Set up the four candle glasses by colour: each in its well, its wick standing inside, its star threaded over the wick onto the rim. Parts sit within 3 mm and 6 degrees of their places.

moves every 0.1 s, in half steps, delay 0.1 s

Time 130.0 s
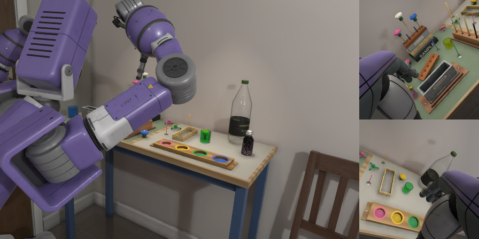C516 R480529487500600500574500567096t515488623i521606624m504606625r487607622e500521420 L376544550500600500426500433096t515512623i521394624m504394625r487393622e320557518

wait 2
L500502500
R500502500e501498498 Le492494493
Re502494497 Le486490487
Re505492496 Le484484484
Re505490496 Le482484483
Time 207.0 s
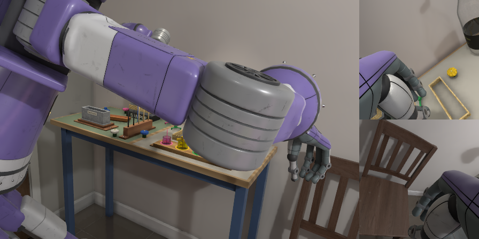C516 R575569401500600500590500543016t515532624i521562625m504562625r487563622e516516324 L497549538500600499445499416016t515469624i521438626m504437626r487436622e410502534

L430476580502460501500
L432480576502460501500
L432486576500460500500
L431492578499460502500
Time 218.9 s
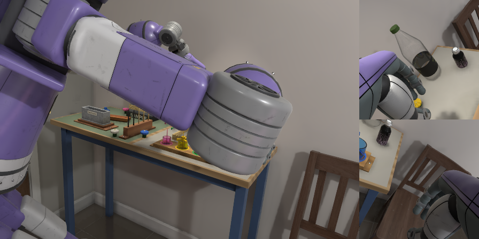C516 R550569420500600501575500566023t515528624i521566625m504565625r487566622e518520329 L516543518500600500410500457023t515472624i521434625m504434625r487434622e424506534

B512507531
L502502504 B517511543
B521514555
B525517565
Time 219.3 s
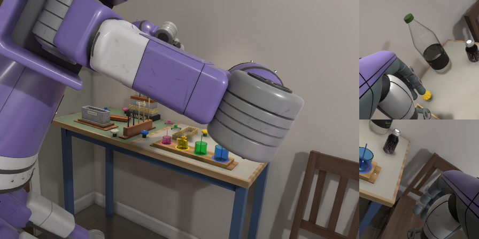C516 R552569434500600501569499572023t515528624i521566625m504565625r487566622e526520341 L510543529500600500414500450023t515472624i521434625m504434625r487434622e417506538

R501500503 B527518572
B529520578
B530520579
B530521581
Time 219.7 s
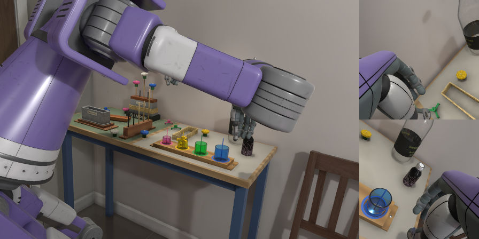C516 R551569471500600501554500584023t515528624i521566625m504565625r487566622e545520374 L491543556500600500425500434023t515472624i521434625m504434625r487434622e398506545

R500500500498500499500 B529520578
B528519575
B526518569
B523516561
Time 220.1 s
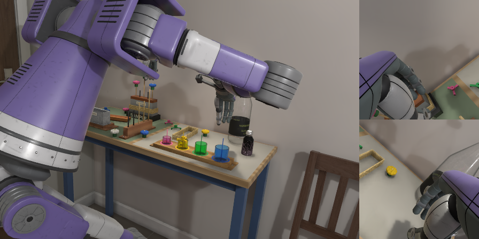C516 R541569511500600500533500594023t515528624i521566625m504565625r487566622e556519416 L463543581500600500442500418023t515472624i521434625m504434625r487434622e375506549

B520513552
B515510541
B511507529
B505503514
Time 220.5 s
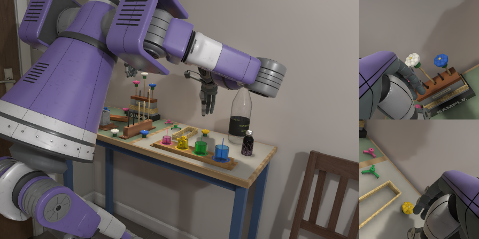C516 R528569539500600500517500599023t515528624i521566625m504565625r487566622e559519449 L440543595500600500456500410023t515472624i521434625m504434625r487434622e356506549

hold
hold
hold
hold
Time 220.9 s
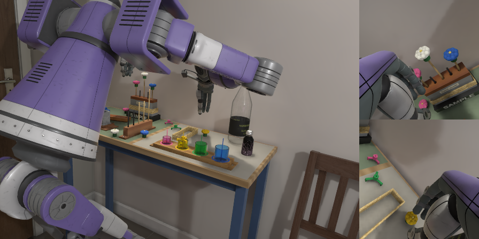C516 R526569540500600500516500599023t515528624i521566625m504565625r487566622e559519450 L437543595500600500458500409023t515472624i521434625m504434625r487434622e356506548

R498502503 L498504503
R489506515500496500500 L485518517500496500500
R478514529500492500500 L469534533500490500500
R468520544500490500500 L454552552500484500500
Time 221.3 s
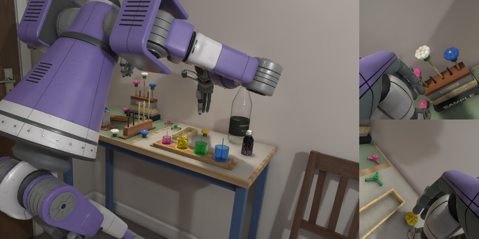C516 R526569541500600500515500599023t515528624i521566625m504565625r487566622e558520451 L437544596500600500458500409023t515472624i521434625m504434625r487434622e356506548

R462524550500488500500 L448562562500482500500
R459526555500486500500 L443568566500480500500
R459526555500486500500 L443566566500482500500
R459526555500486500500 L441568565502480501500
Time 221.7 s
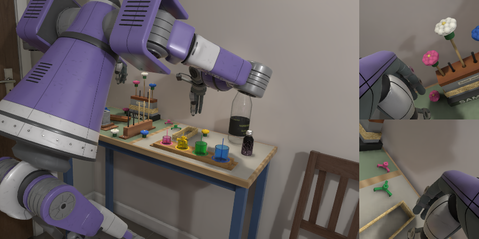C516 R518574551500600500506500600023t515528624i521566625m504565625r487566622e554523461 L427556608500600500470500405023t515472624i521434625m504434625r487434622e354509546

R459526555502486501500 L444568564502480501500
R459526555502488501500 L444566564500482500500
R459526555500488500500 L444566564501482498500
R459526555500486500500 L444566564503480499500e522520510
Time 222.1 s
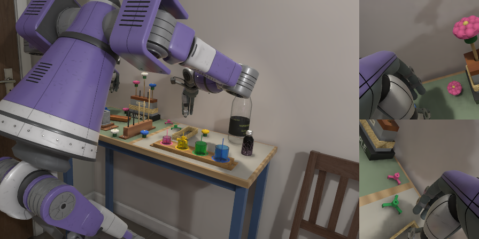C516 R509580564500600499496501600023t515528624i521566625m504565625r487566622e546527476 L413572623500600499484499401023t515472624i521434625m504434625r487434622e356514547

R460524553502486501500 L445566563502480501500
R468520544503490499500 L455550553502484501500
R477514531503492499500 L469538537500490500500
R488508516 L483520520
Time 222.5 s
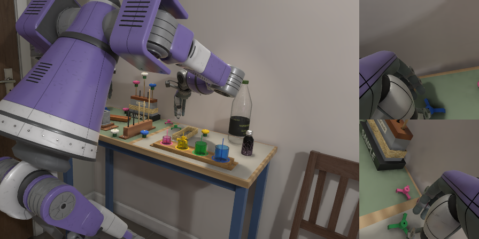C516 R502584573500600500488500599023t515528624i521566625m504565625r487566622e540528483 L404583634500600499496499400023t515472624i521434625m504434625r487434622e361517549

L494508506502498501500
L500500500
hold
hold
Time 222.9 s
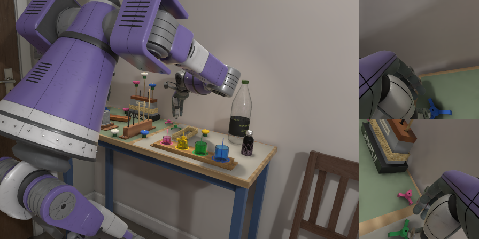C516 R500585576500600500486500599023t515528624i521566625m504565625r487566622e538529485 L402586637500600500498500400023t515472624i521434625m504434625r487434622e363519550

hold
R501500498
L502498501
hold
L502500501
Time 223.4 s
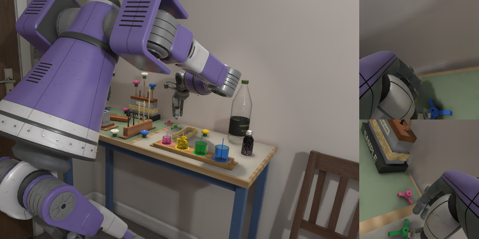C516 R501585575500600500486500599023t515528624i521566625m504565625r487566622e538529485 L402585637500600500498500400023t515472624i521434625m504434625r487434622e363519550

hold
hold
R501522498498494499500 L500522500500496500500
R503544499498488499500 L500544500500492500500
R500550500499490502500 L500552500
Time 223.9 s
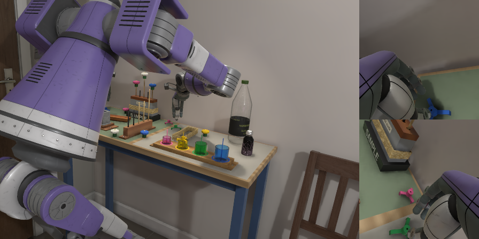C516 R501588575501600500483500599023t515528624i521566625m504565625r487566622e538529485 L402588637500600500500500400023t515472624i521434625m504434625r487434622e364520550

R499542502 L500544500
R498530499 L501530498
R500520500 L500518500
L500508500
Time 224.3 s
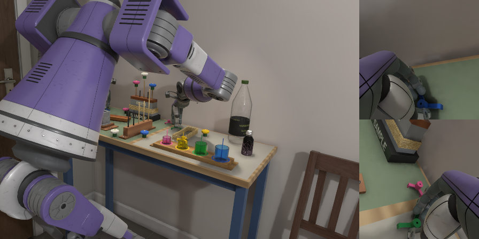C516 R501596575500600500480500598023t515528624i521566625m504565625r487566622e536532485 L402596637500600500502500400023t515472624i521434625m504434625r487434622e367524550

R500504500 L500504500
hold
hold
hold
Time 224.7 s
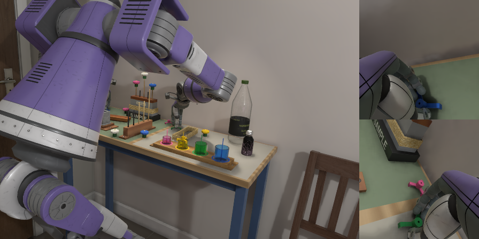C516 R501597575500600500480500598023t515528624i521566625m504565625r487566622e535533485 L402597637500600500502500400023t515472624i521434625m504434625r487434622e367524550

hold
L498502499m500500501
hold
hold
hold
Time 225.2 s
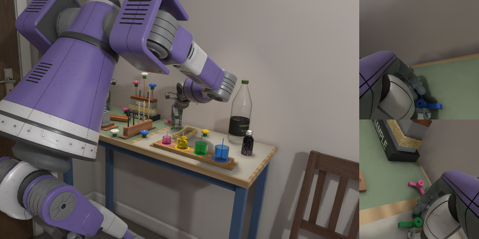C516 R501597575500600500480500598023t515528624i521566625m504565625r487566622e535533485 L402597637500600500502500400022t515472624i521434625m504435625r487434622e367524550

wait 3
Lm500498501
hold
hold
Rt500504500i500497500m500498500r500496500 L500504500t500497500i500503500m500503500r500503500
R500502500t500505500i500495500m500496500r500494500 Lt500495500i500504500m500505500r500505500
Rt500505500i500495500r500494500 L500504500i500504500m500505500r500505500
Rt500504500i500495500m500496500r500494500 Lt500496500i500504500m500505500r500505500
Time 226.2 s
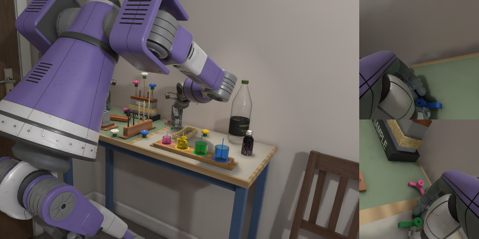C516 R501597575500600500480500598018t515531624i521563625m504563625r487562622e535533485 L402597637500600500502500400017t515469624i521437625m504438625r487436622e367525550

Rt500504500i500495500m500496500r500494500 Lt500496500i500504500m500505500r500505500
R500498500t500504500i500495500m500496500r500494499 L500496500t500496500i500505500m500505500r500505500
R500488500t500501500i500494500m500496500r500494499 L500478500t500501500i500505500m500501500r500505500
R500476500t500503499i500498499m499500500r500499500 L500454500i500505500r500505500
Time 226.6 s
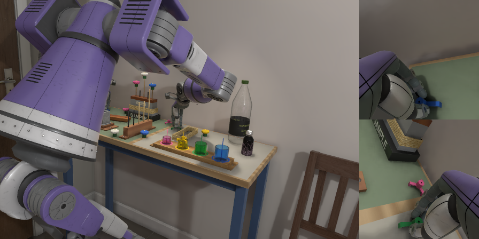C516 R501597575500600500480500598009t515535625i521558626m504559625r487554622e535533485 L402597637500600500502500400009t515466625i521441625m504443626r487443622e367525550

R500464500t500506498m500500499 L503436490t500495499i499501500m500503499r500505500
R500458500t501508498i500498499m500499499r500501500 L510430476498500499500t501491498i499500499
R500456500i499496499r500498500 L525436450e458462485
R499458497t501505499m500497500 L536442426t500494499i500502499m500503499e456462481
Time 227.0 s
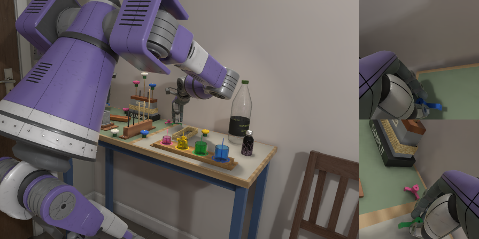C516 R501591575500600500480500598008t515536624i522557626m504559625r487553622e537530485 L403586635500600500502500400008t515466625i521443626m504443626r487449622e362520549

R507462481500502500500 L544448412i500503499m501504498
R512468463500504500500 L549448413
R517472452500504500500 L555446414500502500500
R515472451500504500500 L560446421
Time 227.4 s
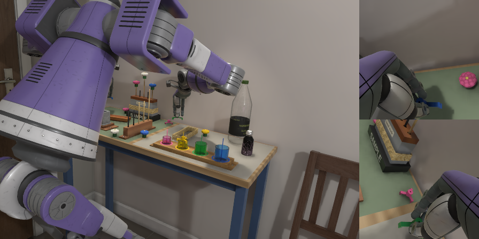C516 R502583571500600500481500598007t515536625i521557626m504558626r487551622e542527482 L411574618500600500502500400007t515465625i521443625m504443626r487449622e354513545

R515472451500506500500 L567446428498502499500
R514472452498506499500 L575446435
R517472452498506499500 L582444443497502501500e540506530
R517470452500506500500 L588444452e556508539
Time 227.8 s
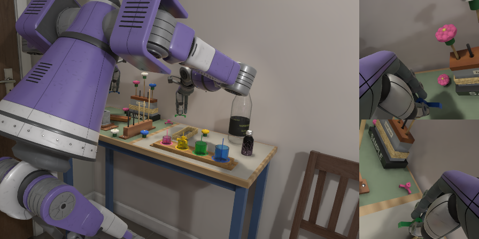C516 R505576560500600500486500599007t515535625i521557626m504558626r487551622e550524471 L426562602501600501501501400007t515465625i521443625m504443626r487449622e357512548

R517472452500506500500 L592444461
R514472452 L593448468
R514472452499504502500t499505499m500498499 L597448473498502499500
R516474454499506502500 L592452477
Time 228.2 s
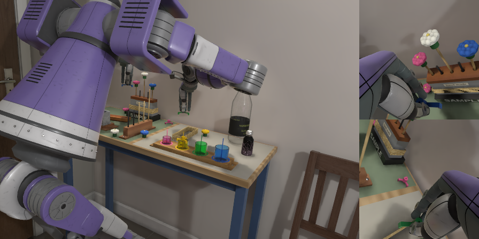C516 R508571551500600500489500599007t515535625i521557626m504558626r487551622e554522465 L442551594500600500500500400007t515465625i521443625m504443626r487449622e368514554

R513478461 L577460483
R509484473498504499500 L558470488
R504492486 L532484493
R500498496
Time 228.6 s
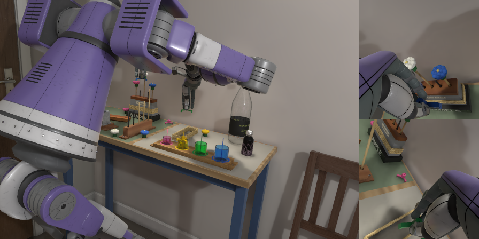C516 R511566543500600500492500600007t514535625i521556626m504558626r487551622e557519458 L458543590500600499499499400007t515465625i521443625m504443626r487449622e385515560

hold
hold
R500500500 L500500500 B499499499
B497497494
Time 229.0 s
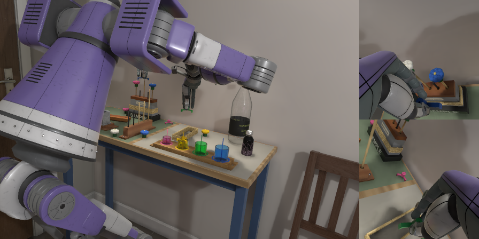C516 R511566543500600500493500600007t514535625i521556626m504558626r487551622e557519457 L460542590500600499499499400007t515465625i521443625m504443626r487449622e386515561

B493492484
B488485472
B483479460
L503498495502500501500 B479474451
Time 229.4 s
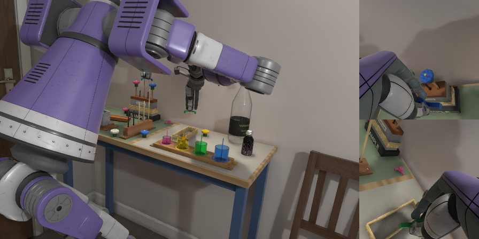C516 R516566536500600499497501600007t514535625i521556626m504558626r487551622e559519449 L467543586501600499495499400007t515465625i521443625m504443626r487449622e392515559

B475470443
B472467436
B470466432
B470465431
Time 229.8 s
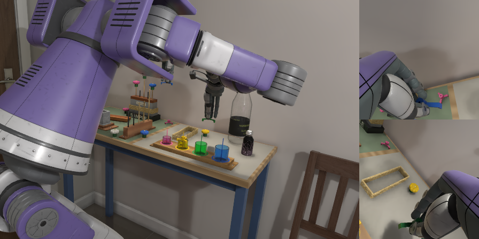C516 R536566502500600499515501599007t514535625i521556626m504558626r487551622e562519403 L497542560500600500477500403007t515465625i521443625m504443626r487449622e423515546

B470466433
B472467436
L499500502 B474469440
B477472446
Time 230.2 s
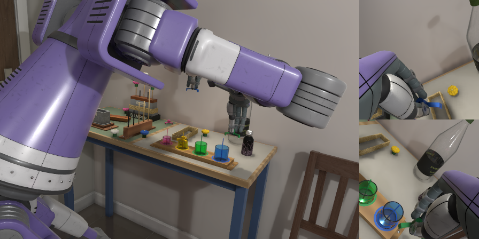C516 R549566469500600500531500595007t514535625i521556626m504558626r487551622e559519372 L520542532500600500461500408007t515465625i521443625m504443626r487449622e441515533

B481477456
B486483467
Rt501506498i500498499m501497498 B490489478
B496495490
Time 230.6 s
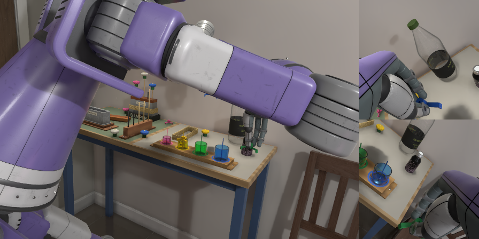C516 R555566441500600500544500590007t514535625i521556626m504558626r487551622e552519344 L535542507500600500449500414007t515465625i521443625m504443626r487449622e457515519

hold
hold
hold
hold
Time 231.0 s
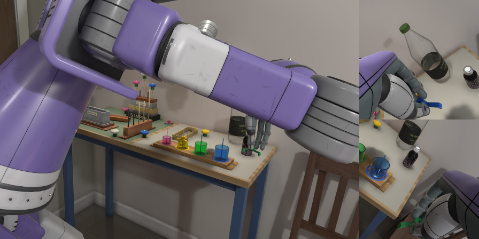C516 R555566438500600499545501589007t515536624i521557625m504558625r487551622e551519341 L536542505500600500448500415007t515465625i521443625m504443626r487449622e458515517

hold
hold
hold
R499494495 L502504497500510500500
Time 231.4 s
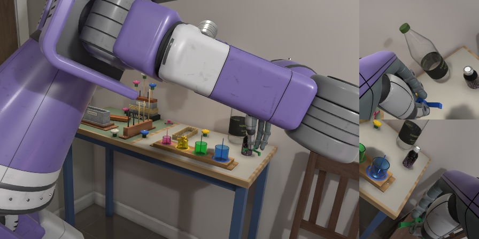C516 R555566437500600500545500589007t515536624i521557625m504558625r487551622e551519340 L536542504500600500448500415007t515465625i521443625m504443626r487449622e458515517

R495490488 L502510492500520500500
R493484484500502500500 L502514489500530500500
R492482482 L503516490500536500500
R492480482 L504518489500538500500
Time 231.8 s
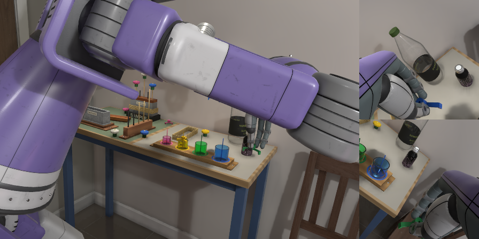C516 R554563434500600500546500589007t515536624i521557625m504558625r487551622e551518338 L537545503500600500432500426007t515465625i521443625m504443626r487449622e455516518

R495480481 L505520487500538500500
R495484485 L505518487498538499500
R495488488500502500500 L504518489498538499500
L504518489500538500500
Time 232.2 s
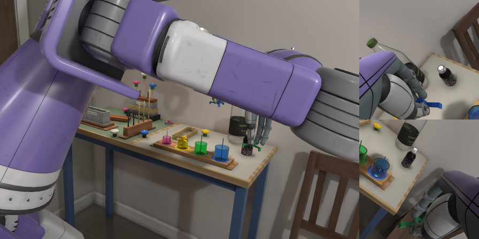C516 R553560431500600500546500589007t515536624i521557625m504558625r487551622e550516335 L538548500500600500417500445007t515465625i521443625m504443626r487449622e451516519

L503518488500538500500
L504520489500538500500e481496505
L504520489498538499500
L505518487498538499500
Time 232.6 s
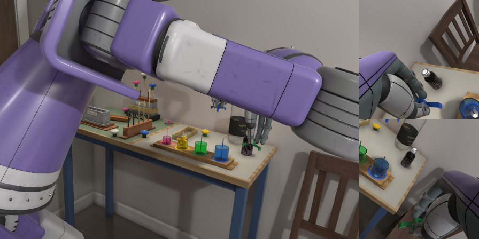C516 R553560431500600500547500588007t515536624i521557625m504558625r487551622e550516334 L539552498500600500405500469007t515465625i521443625m504443626r487449622e447517520

L503518488500538500500
L504518489501540498500
L504518489500540500500
L504520489500538500500
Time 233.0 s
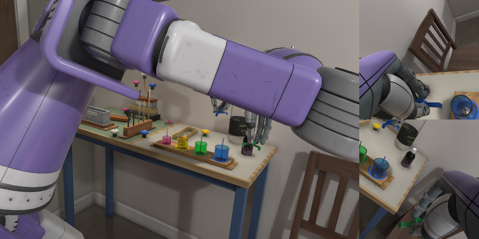C516 R553559431500600500547500588007t515536624i521557625m504558625r487551622e550516335 L539556495500600500400500497007t515465625i521443625m504443626r487449622e445517520

L505518487500538500500
L504518486500538500500
L505518487498538499500
L504518489498538499500
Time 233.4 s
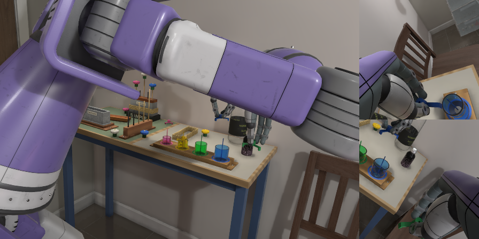C516 R553559431500600500547500588007t515536624i521557625m504558625r487551622e550516335 L540560492500600500403500524007t515465625i521443625m504443626r487449622e446518519

L504518489500538500500
L505518487500538500500
L505520487500538500500
L503518488500538500500e522504494
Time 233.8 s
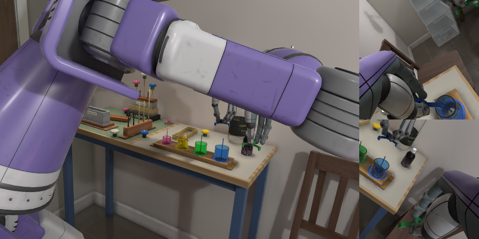C516 R553559431500600500547500588007t515536624i521557625m504558625r487551622e550516335 L541564490500600499414500552007t515465625i521443625m504443626r487449622e450521518

L503518488500538500500
L505518487500538500500
L505520487500540500500
L504518489500538500500
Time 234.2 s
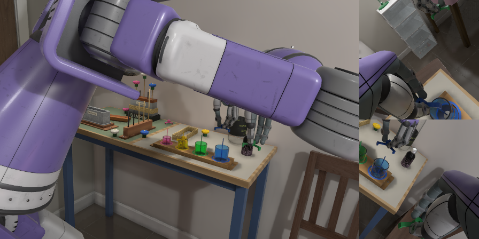C516 R553559431500600500547500588007t515536624i521557625m504558625r487551622e550516335 L542567487500600499429500571007t515465625i521443625m504443626r487449622e454522517

L504518489501538498500
L503514490503530499500
L502510492502522501500
L502506497500512500500
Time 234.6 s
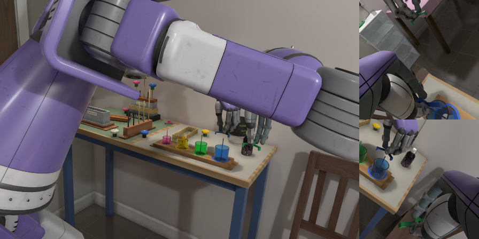C516 R553559431500600500547500588007t515536624i521557625m504558625r487551622e550516335 L543571485500600500448500585007t515465625i521443625m504443626r487449622e460524514

hold
hold
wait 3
L499500502
hold
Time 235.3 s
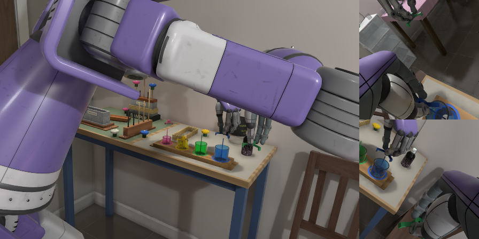C516 R553560431500600500547500588007t515536624i521557625m504558625r487551622e550516335 L543571485500600500451500587007t515465625i521443625m504443626r487449622e461524513

hold
hold
L500512500500496500500
L500524500499492502500
R501500503 L499528502
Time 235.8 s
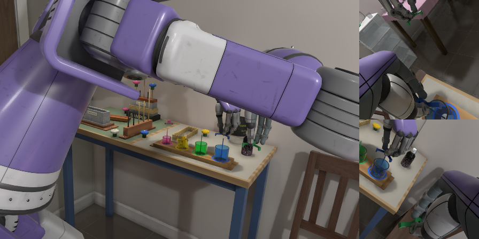C516 R553560431500600500547500588007t515536624i521557625m504558625r487551622e550516335 L543573485500600500450500586007t515465625i521443625m504443626r487449622e461525513

L500524500
L498526499
L498528499
L500528500
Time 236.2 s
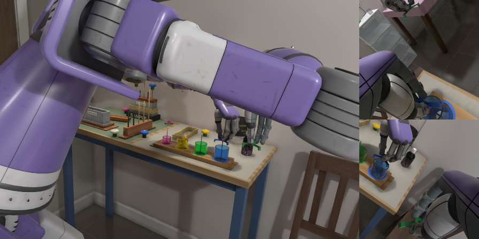C516 R553560431500600500547500588007t515536624i521557625m504558625r487551622e550516335 L543578485499600499448500586007t515465625i521443625m504443626r487449622e460527512

L500526500
L500518500e500500500
L500512500
L502504501
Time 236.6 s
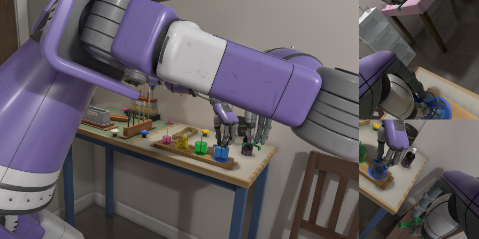C516 R553560431500600500547500588007t515536624i521557625m504558625r487551622e550516335 L543583485499600500448500586007t515465625i521443625m504443626r487449622e460529511

hold
hold
L500500500t499495499i500501500m500503499
L500502500t500498500m500501500
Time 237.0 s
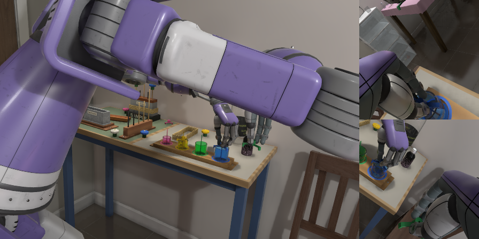C516 R553559431500600500547500588007t515536624i521557625m504558625r487551622e550516335 L543583485500600500448500586007t515465625i521443625m504443626r487449622e461529512

Lt500501500i500499500m500499500r500499500
Lt500501500i500499500m500499500r500498500
Lt500502500i500498500m500498500r500497500
R499500502 L500496500t500503500i500497500m500497500r500497500
R492502514 L500480500t500505500i500494500m500494500r500493500
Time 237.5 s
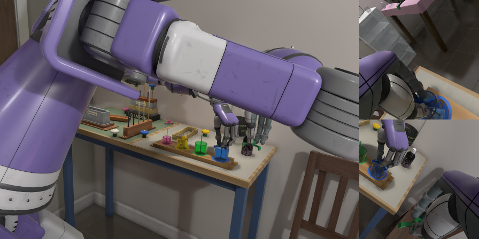C516 R553559431500600500547500588007t515536624i521557625m504558625r487551622e550516335 L543584485500600500448500586011t515467625i521441626m504441626r487447622e461529511

R485506533 L500458500t500505499i500494500m500493499r500489500
R478510550 L500440500t500503499r500489500
R476512558500502500500 L498438503500496500500m500498499
R471512562 L491456520500484500500
